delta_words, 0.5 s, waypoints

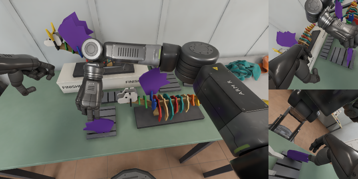R -141 407 238, -17 98 -6, 0 -6 -100, 13, tips 15 33 125, 24 60 125, 6 61 126, -10 40 66, -21 39 59. L -300 300 278, 3 100 5, -53 6 -85, 24, tips 17 -20 106, 16 -74 107, 6 -44 74, -10 -40 66, -22 -39 60. Base. Head -8 47. Camera 1402, 0 75 66, 100 -1 0

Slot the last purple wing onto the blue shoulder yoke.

R left 2 down 21 ccw 8 close 1t500500500i500500501m500500500r500499499l499500499 L right 0 open 1t500500500i500500500m500500500r500500500l501500499 B500500500 E500500
